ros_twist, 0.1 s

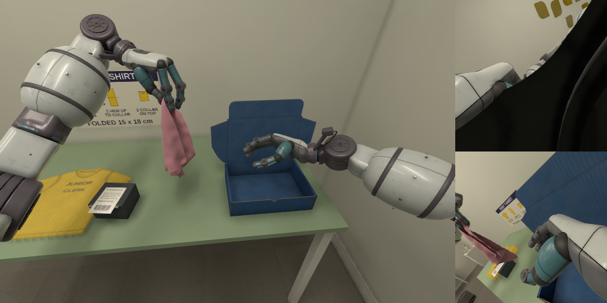R 738 -136 999, -21 93 -31, 98 22 -1, 56, tips 22 20 153, 30 96 155, 6 96 154. L 758 99 1180, -24 -36 -90, 29 86 -42, 0, tips 15 -50 152, 31 -57 153, 6 -63 155. Base. Head -5 35. Camera 232 -8 1382, 82 -7 -57, -9 -100 0

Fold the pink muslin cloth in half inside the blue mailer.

right_twist: {linear: {x: 0.000, y: 0.000, z: 0.000}, angular: {x: 0.00, y: 0.00, z: 0.00}}
right_gripper: {position: 0.056}
right_thumb: {thumb_x: 0.000, thumb_y: 0.000, thumb_z: 0.000}
right_index: {index_x: 0.000, index_y: 0.000, index_z: 0.000}
right_middle: {middle_x: 0.000, middle_y: 0.000, middle_z: 0.000}
left_twist: {linear: {x: 0.000, y: 0.000, z: 0.000}, angular: {x: 0.00, y: 0.00, z: 0.00}}
left_gripper: {position: 0.000}
left_thumb: {thumb_x: 0.000, thumb_y: 0.000, thumb_z: 0.000}
left_index: {index_x: 0.000, index_y: 0.000, index_z: 0.000}
left_middle: {middle_x: 0.000, middle_y: 0.000, middle_z: 0.000}
cmd_vel: {linear: {x: 0.000, y: 0.000}, angular: {z: 0.00}}
head: {pan: 0.00, tilt: 0.00}
